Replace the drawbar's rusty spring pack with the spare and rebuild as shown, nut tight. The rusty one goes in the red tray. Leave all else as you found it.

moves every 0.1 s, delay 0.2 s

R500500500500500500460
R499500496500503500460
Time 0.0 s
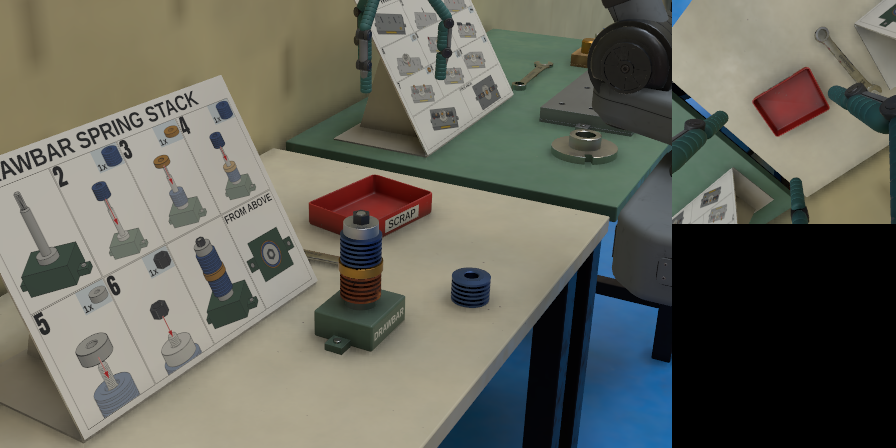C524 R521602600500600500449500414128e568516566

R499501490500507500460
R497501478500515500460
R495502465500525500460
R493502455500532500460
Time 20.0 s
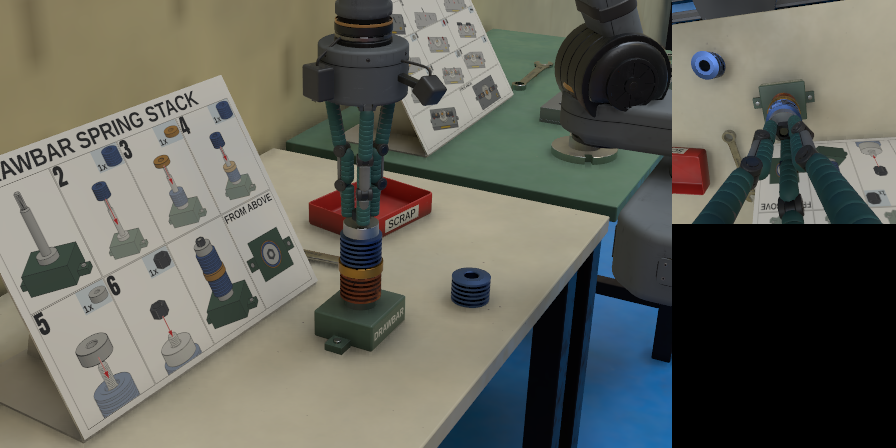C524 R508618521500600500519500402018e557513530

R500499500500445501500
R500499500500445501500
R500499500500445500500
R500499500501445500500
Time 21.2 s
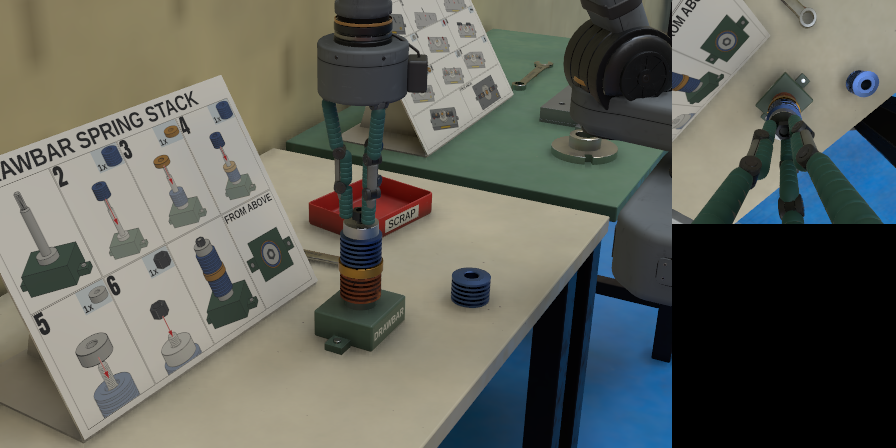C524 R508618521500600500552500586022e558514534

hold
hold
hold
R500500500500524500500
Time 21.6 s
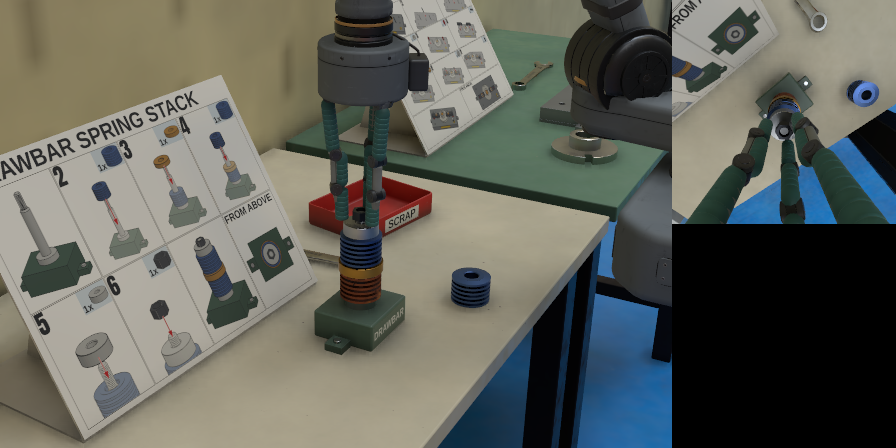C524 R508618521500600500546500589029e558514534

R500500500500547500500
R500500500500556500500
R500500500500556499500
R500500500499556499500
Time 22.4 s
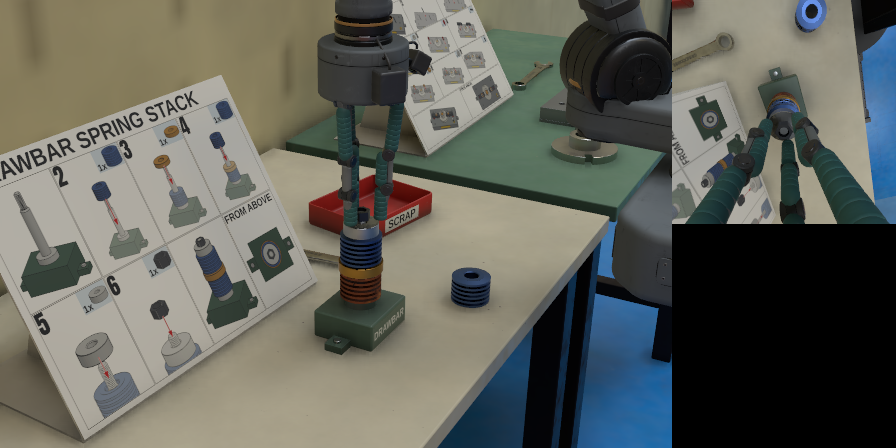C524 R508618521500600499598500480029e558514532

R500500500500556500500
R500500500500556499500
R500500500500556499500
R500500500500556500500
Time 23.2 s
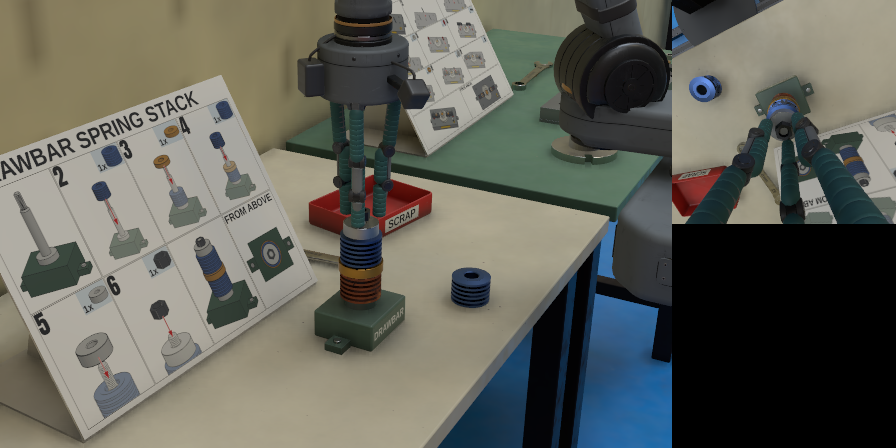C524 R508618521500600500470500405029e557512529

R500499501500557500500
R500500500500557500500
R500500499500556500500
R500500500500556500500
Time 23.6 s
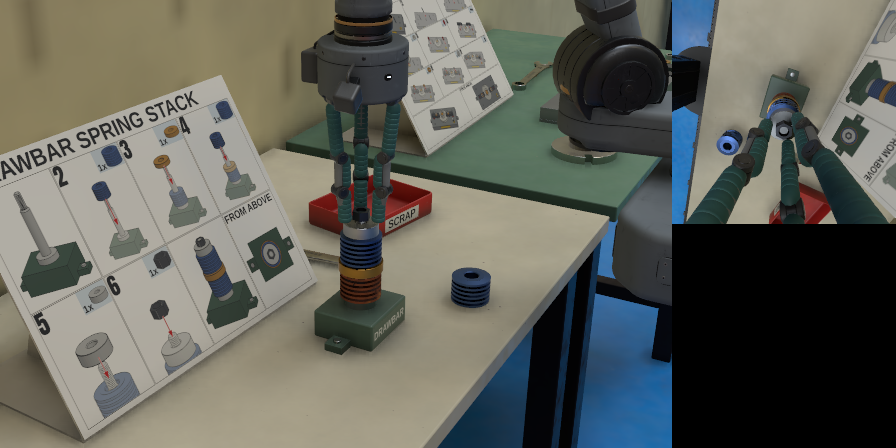C524 R508618521500600500409500460029e557512528

R500500500500557500500
R500500500500556500500
R500500500500556500500
R500500500500556500500
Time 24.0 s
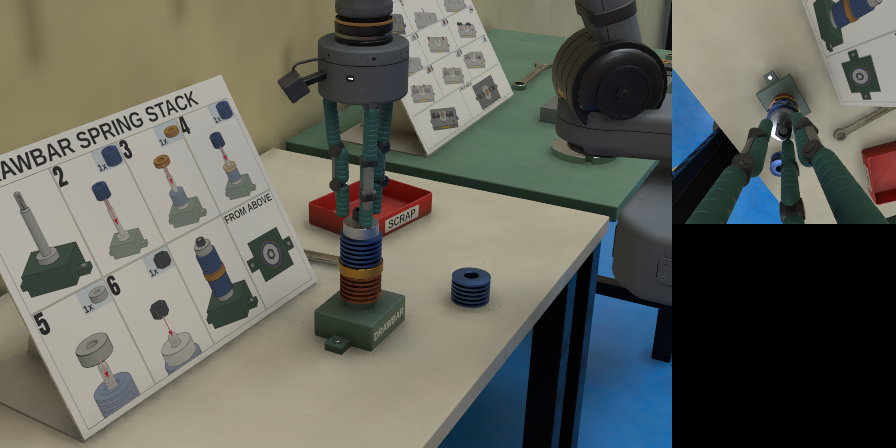C524 R508618521500600499409500541029e558511525

R500500500500553499471
R500500500500534499500
R500500500501513500500
R500500500501500500500
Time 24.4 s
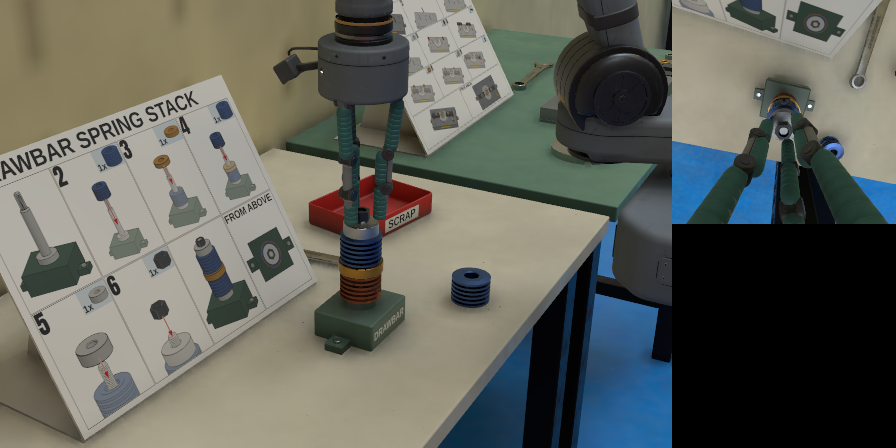C524 R509618521500600499464501593024e558511521

R500500500500491500500
R500500500500472500500
R500500500500454500500
R500500500500446500500
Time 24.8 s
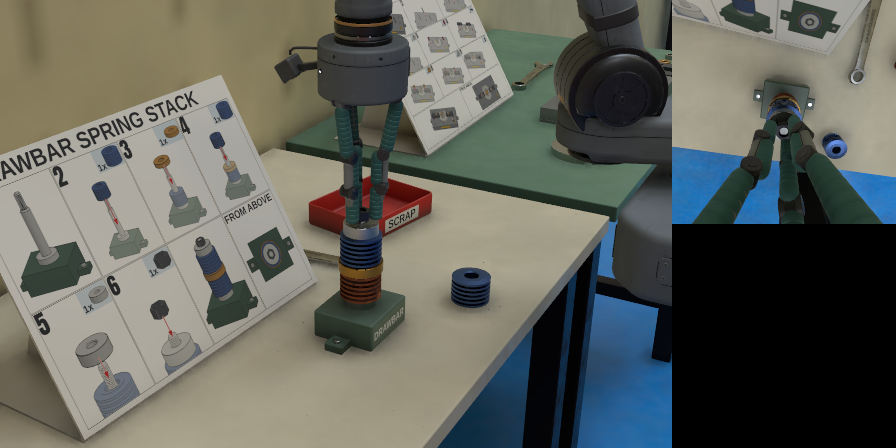C524 R508618521500600500459500591018e557511521

R500500500500444501500
R500500500500444500500
R500500500500444500500
R500500500500444500500
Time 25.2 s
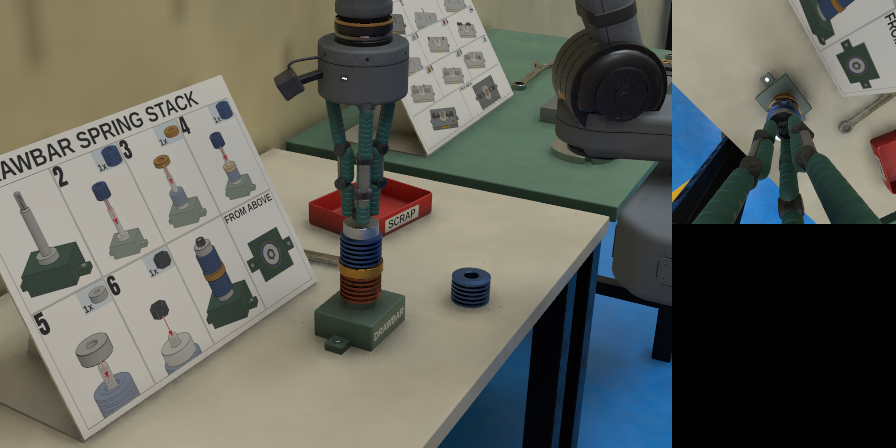C524 R508618521500600500406500534018e558511524

R500500500500445500500
R500500500500444501500
R500500500500444501500
R500500500500444500500
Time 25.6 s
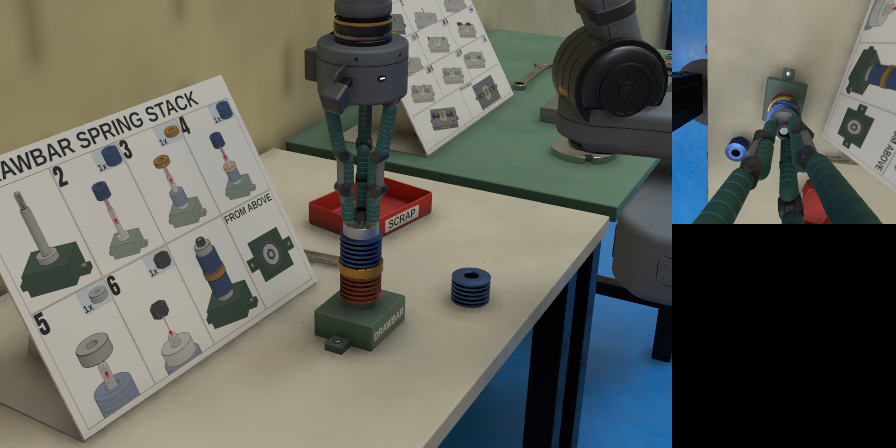C524 R508618521500600500411500454018e557512526

R500500500500445500500
R500500500500445500500
R500500500500445500500
R500500500500444500500
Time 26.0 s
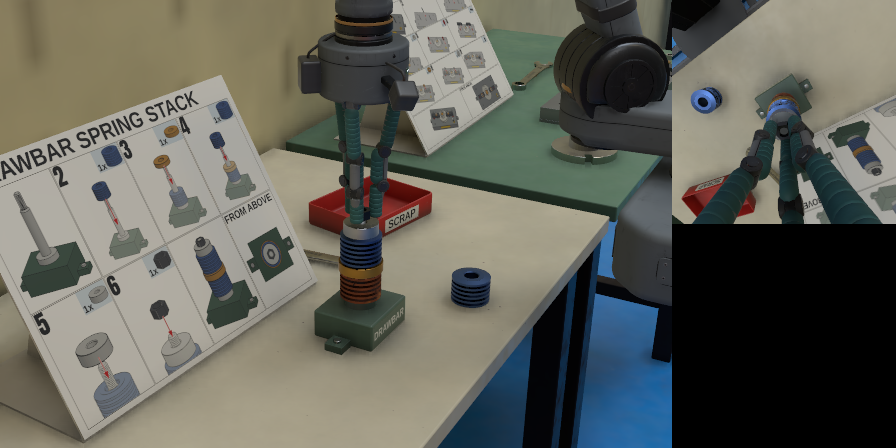C524 R508618521500600500475500403018e558512529

R500500500500444500500
R500500500500444501500
R500500500500444501500
R500500500500445500500
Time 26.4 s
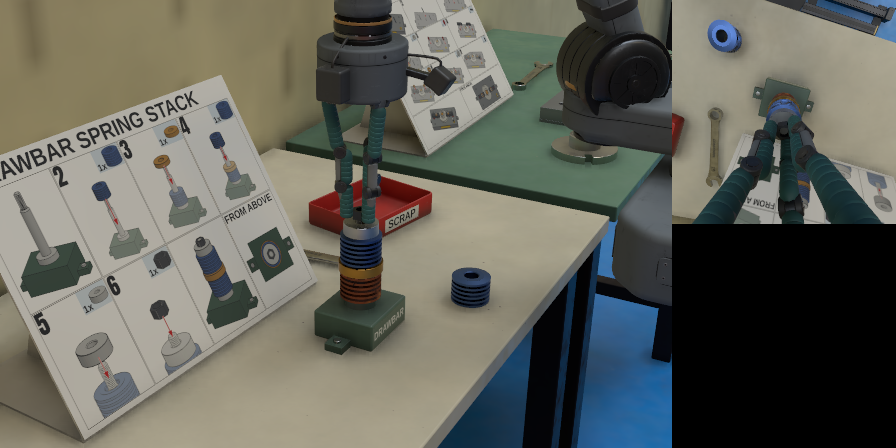C524 R508618521500600500554499416018e557513531

R500500500500445500500
R500500500500444501500
R500500500500444501500
R500500500500444501500
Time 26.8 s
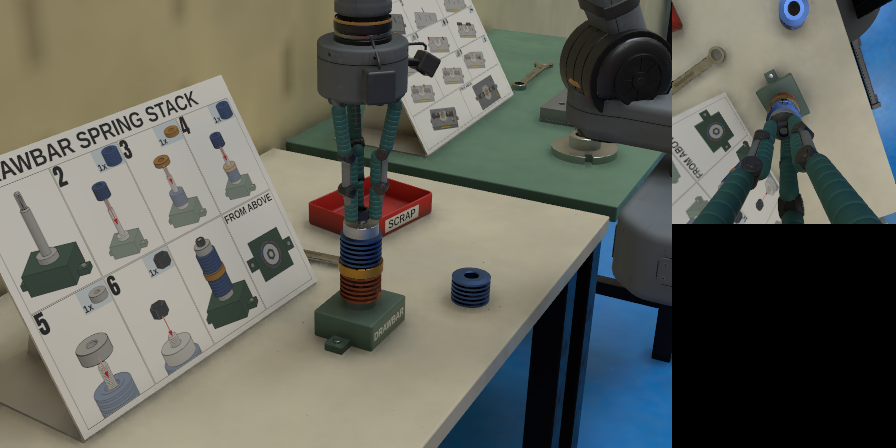C524 R508618521500600500599499484018e558514532

R500500500501444501500
R500500499501445501500
R500500500500448500511
R500500500500466500500
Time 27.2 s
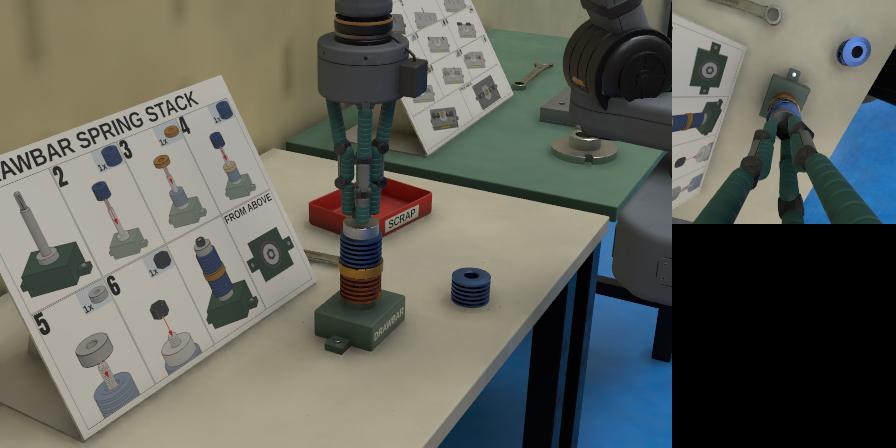C524 R508618521500600500578500562018e558514533

R500500499500486501500
hold
R500499500500500500500
hold
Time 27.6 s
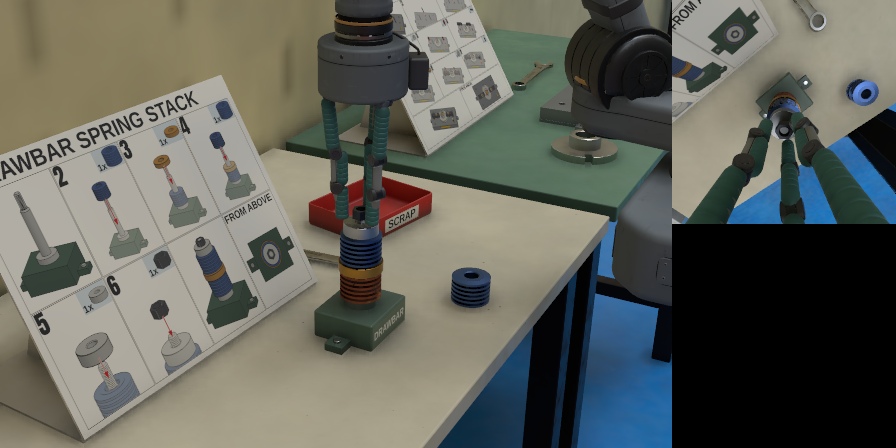C524 R508618521500600500547500589029e558514534

hold
R500500500500523500500
R500500500500546500500
R500500500500555500500
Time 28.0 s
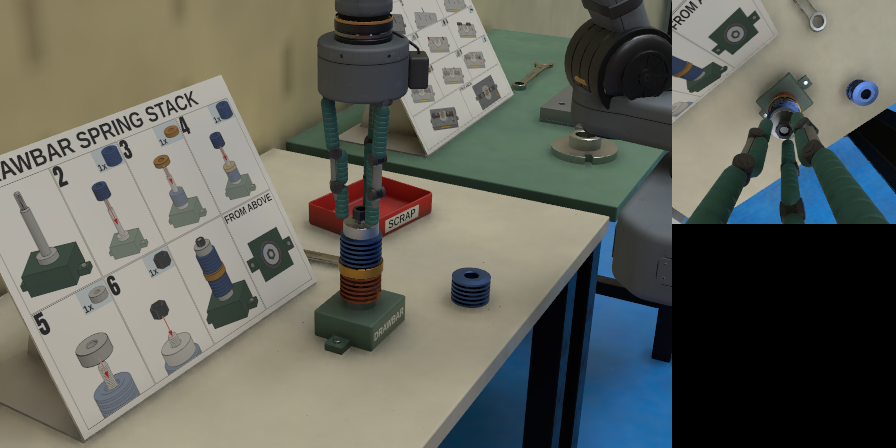C524 R508617521500600500550500587029e558514534

R500500500500556500500
R500500500500556500500
R500501500499556499500
R500500500499556499500
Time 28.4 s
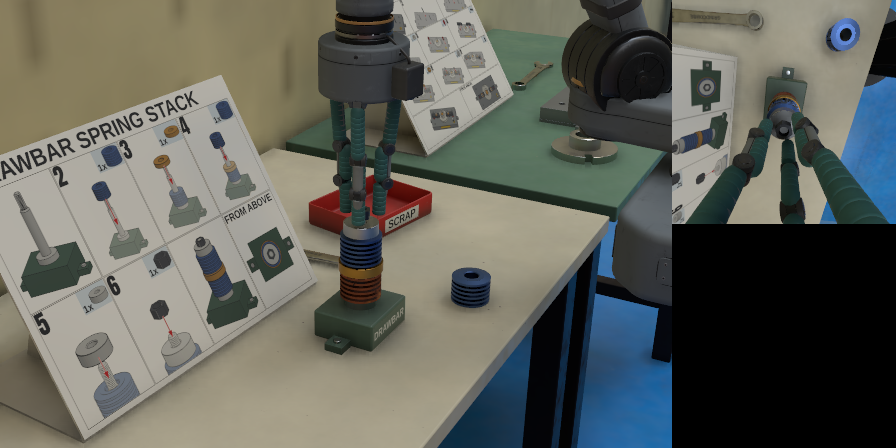C524 R508617521500600500597500523029e558514533

R500500500500556500500
R500500500500556500500
R500500500500556500500
R500500500500556500500
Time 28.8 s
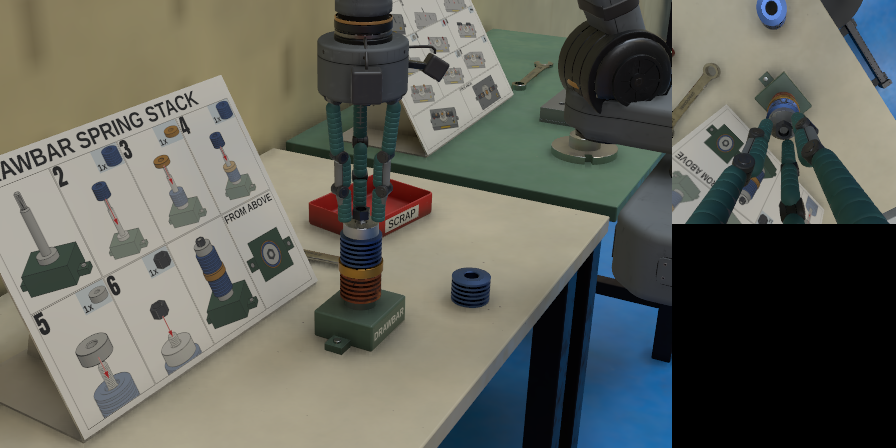C524 R508617521500600500583500444029e558513532

R500500500500556500500
R500500500500556500500
R500500500500556500500
R500500500500555499500
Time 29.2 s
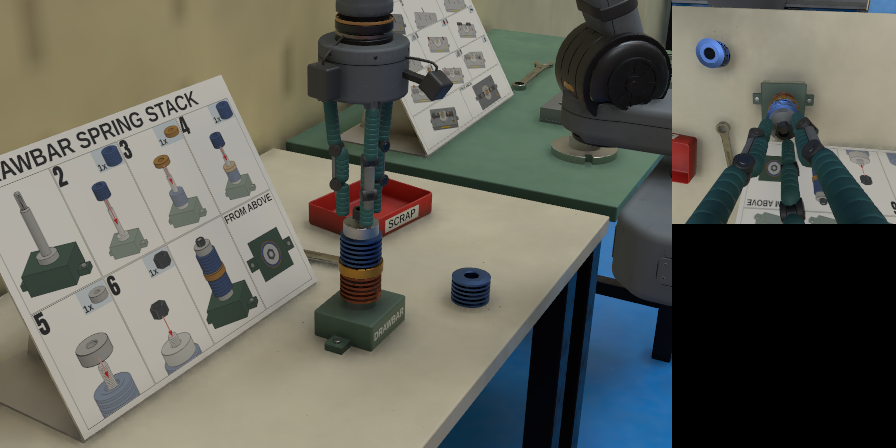C524 R508617521500600500513500401029e558512530

R500500500500556500500e500500499
R500500500500556500500
R500500501499556500500
R500500500499556500500
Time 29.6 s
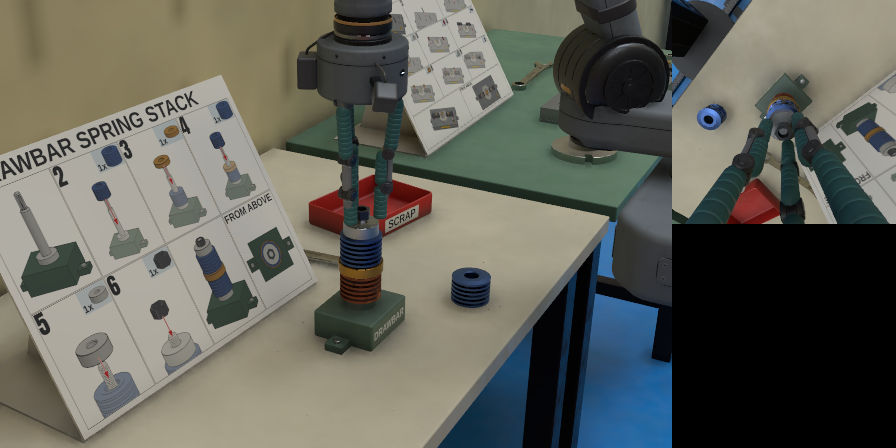C524 R508618521500600500436500423029e558512528

R500500499500556500500
R500500500500556500500
R500500500500555500500
R500500500500555500500
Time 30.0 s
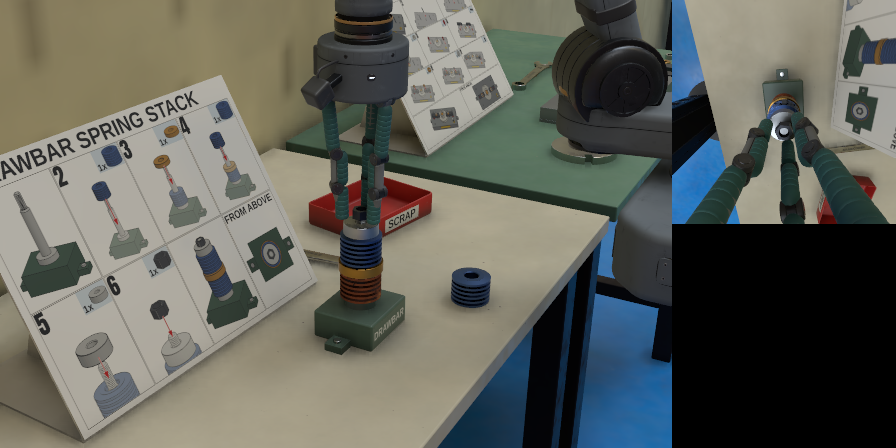C524 R508617521500600499400500497029e558512527

R500500500500556499500
R500500500500556499500
R500500500501552500471
R500500500501534500500
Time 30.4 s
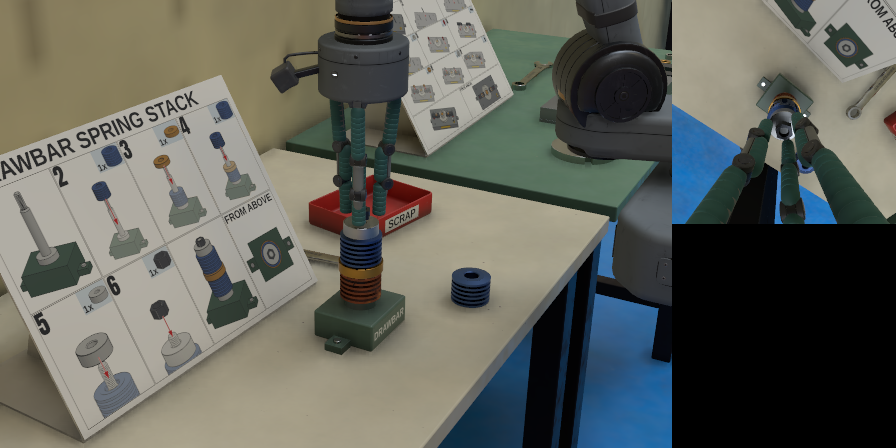C524 R508617521500600499430501572029e558511524

R500500500500513500500
R500500501500499500500
R500500500500490500500
R500500500500471500500
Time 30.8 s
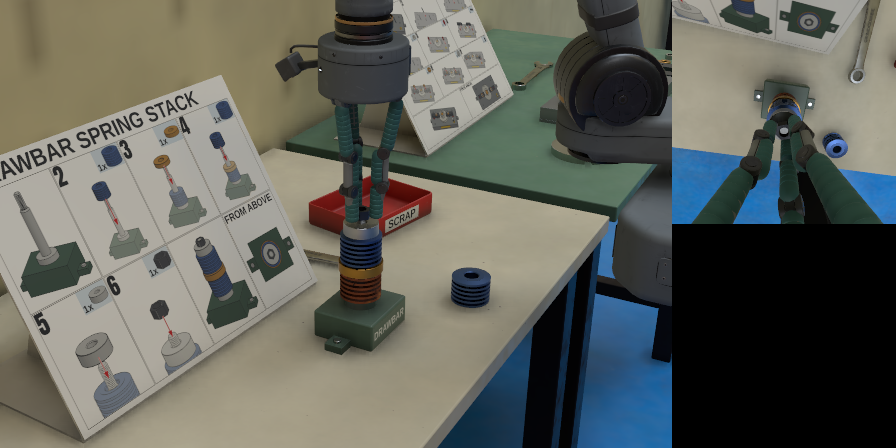C524 R508617521500600500465500594018e558511521

R500500500500452500500
R500500500500443500500
R500500500500442500500
R500500500500442501500
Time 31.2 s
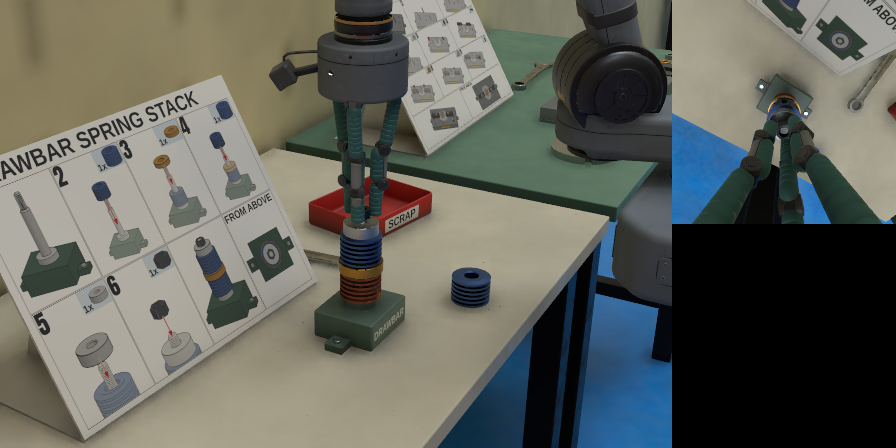C524 R508617521500600500423500564018e558511523

R500500500500442501500
R500500500500442500500
R500500500500442500500
R500500500500442501500
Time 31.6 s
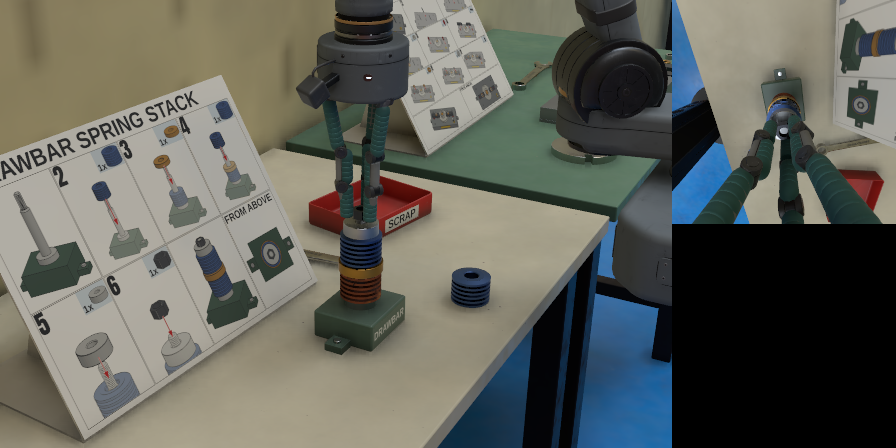C524 R508617521500600500401500483018e558512526

R500500500500442501500
R500500500500442500500
R500500500500441500500
R500500500500441501500
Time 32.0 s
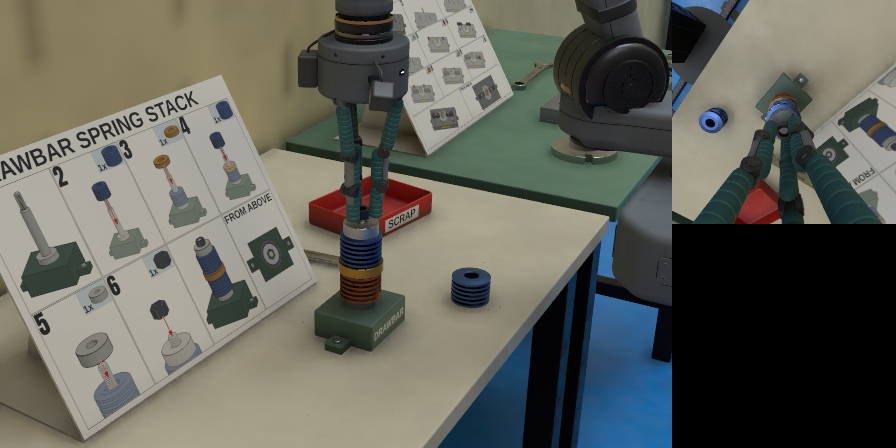C524 R508617521500600500449500414018e558512528

R500500500500442501500
R500500500501442500500
R500500500501442500500
R500499500500442500500
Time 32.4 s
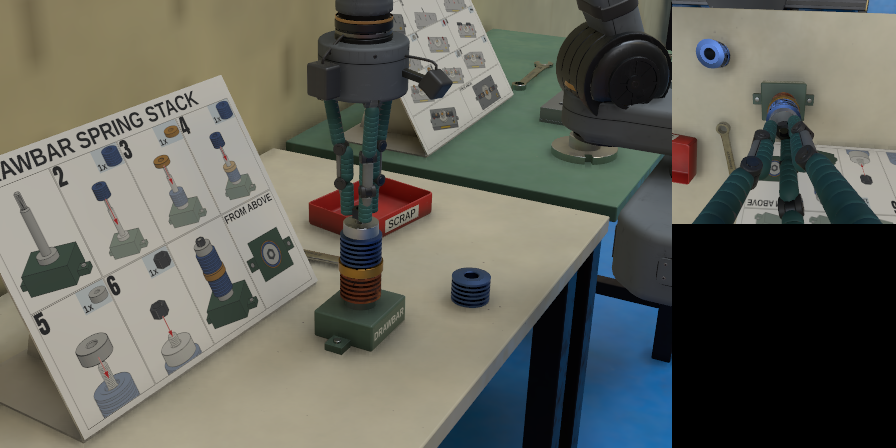C524 R508617521500600500533500406018e558513531

R500499500500442500500
R500498500500442501500
R500497500500442501500
R500497500500442501500
